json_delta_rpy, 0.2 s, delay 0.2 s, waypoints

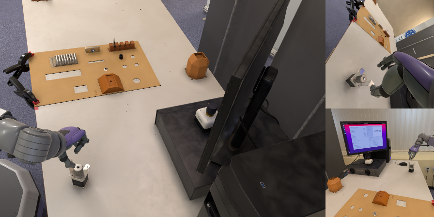R 127 -599 166, 12 -25 -96, 94 35 3, 56, tips 15 12 122, 24 83 123, 6 83 123, -9 31 78, -18 32 70. Camera -255 -962 921, 66 21 -73, 41 -90 11

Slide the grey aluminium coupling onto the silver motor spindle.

{"done": true}
